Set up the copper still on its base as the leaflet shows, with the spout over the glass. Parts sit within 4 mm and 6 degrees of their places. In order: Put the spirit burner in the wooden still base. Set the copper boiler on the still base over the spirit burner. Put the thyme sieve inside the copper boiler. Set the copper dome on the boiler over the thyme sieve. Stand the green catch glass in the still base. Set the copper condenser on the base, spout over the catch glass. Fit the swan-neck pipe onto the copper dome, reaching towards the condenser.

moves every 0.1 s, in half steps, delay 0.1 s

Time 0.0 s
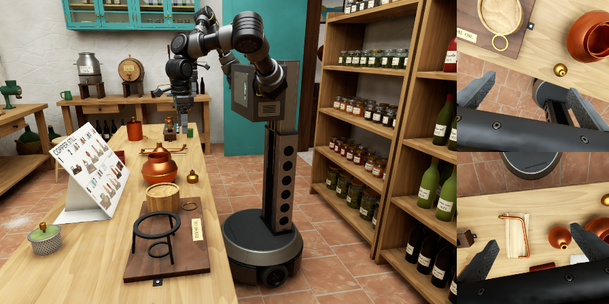C520 R450549628500600500529500404110e465448686 L455565509500600500471500596110e515482498

hold
R500496500 L500494500
R500484500e500484500 L500482500e500484500
R500466500e500466500 L500468500e500468500
R501452502e501456502 L501454502e500456500
R501448502e504454505 L501448502e501452502
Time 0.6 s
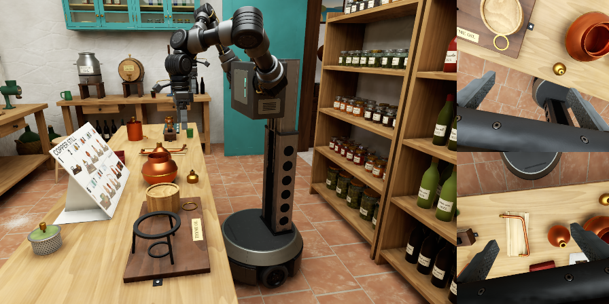C520 R450544627500600500529500404110e465445686 L455560509500600500471500596110e515478498

R501450502e503456503 L500450500e501452502
R500454500e501456502 L500454500e501456502
R500460500e499458498 L500460500e500458500
R500462500e499458498 L500460500e500458500
R500460500e500458500 L500458500e500458500
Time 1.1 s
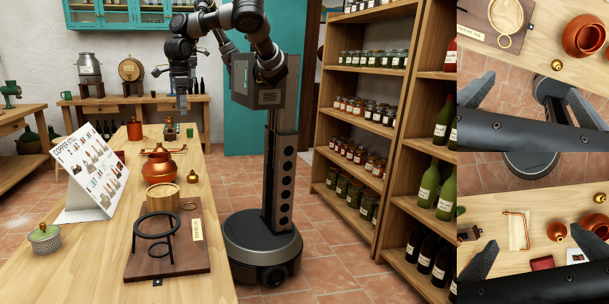C520 R450531628500600500529500404110e466433687 L455548509500600500471500596110e515466498

R500462500e499460498 L500462500e499462498
R501476502e493466495 L501476502e496470495
hold
hold
R499500498
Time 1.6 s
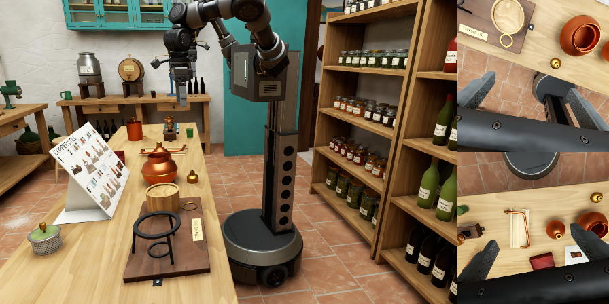C520 R450525628500600500529500404110e465424686 L455541509500600500471500596110e515458497

hold
hold
B500500502
B500500509
B500500521
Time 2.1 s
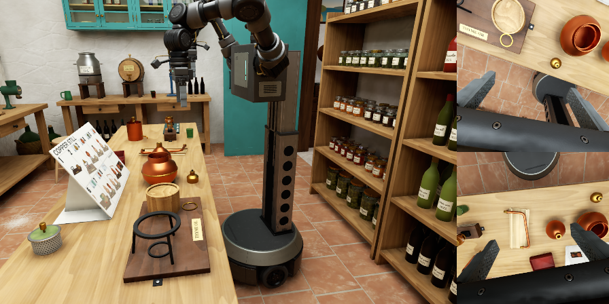C520 R450525627500600500529500404110e465424686 L456541509500600500471500596110e515458497

B500500534
L503500495 B500500546
B500500555
R503498497 B500500563
L503498500 B500500569
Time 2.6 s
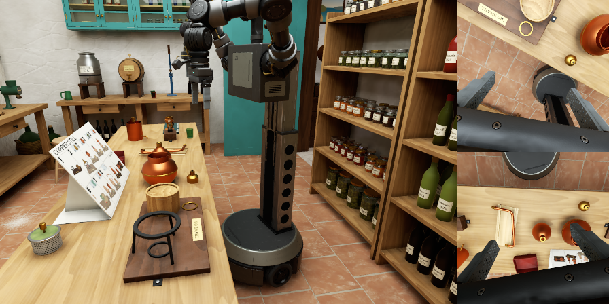C520 R453525612500600500544500410110e459424674 L478541496500600500456500590110e535458494

B500500575
B500500576
R502500499 L503500500 B500500575
B500500574
B500500570
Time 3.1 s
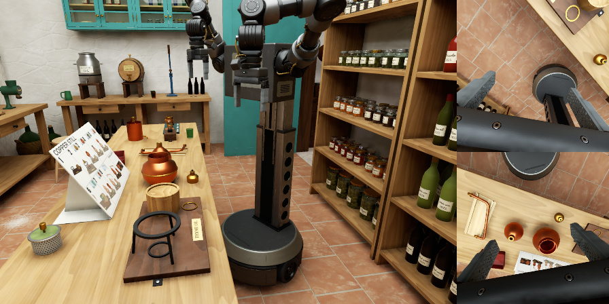C520 R465525587500600500568500426110e453424649 L521541482500600500432500574110e576458497

B500500565
B500500556
L497498503 B500500547
R497500503 B500500535
L496500501 B500500524
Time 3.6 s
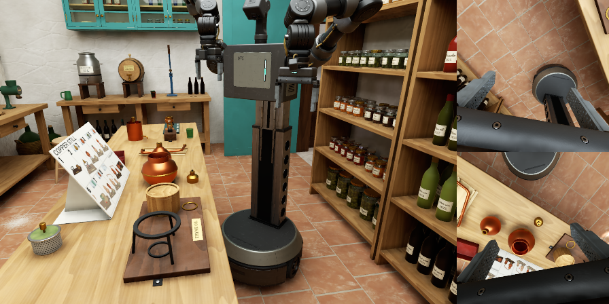C520 R478525570500600500582500443110e453424627 L555541481500600500418500557110e607458508

L496500501 B500500512
R497500503 L494498500
hold
L498500501
hold
